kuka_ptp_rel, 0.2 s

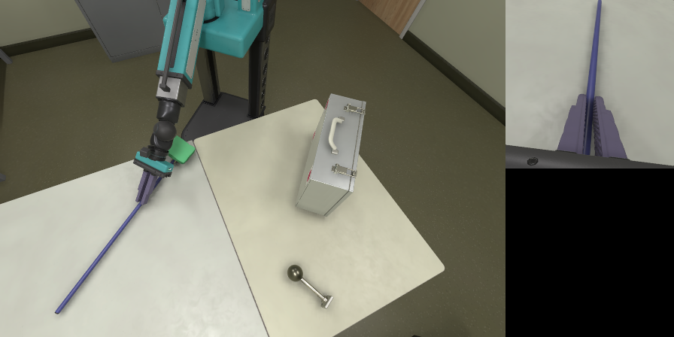R joints -11 64 53 -51 -17 -121, 774 73 19, 81 -8 -58, -10 -100 1, 11. Torso joints 634. Camera 911 543 825, -44 -15 -88, -36 93 2

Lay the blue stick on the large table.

GRIP(0.0)
